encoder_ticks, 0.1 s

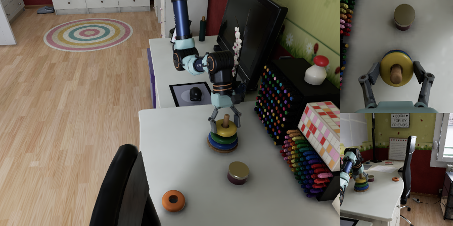R joints -13 14 106 -1 -95 1, 490 108 81, 42 8 -90, 20 -98 0, 80. Torso joints 211. Camera 1149 -179 705, -77 10 -63, 13 99 0
1903,2208,3259,2041,968,2057,80,211

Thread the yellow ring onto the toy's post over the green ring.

1903,2200,3249,2041,988,2057,62,211
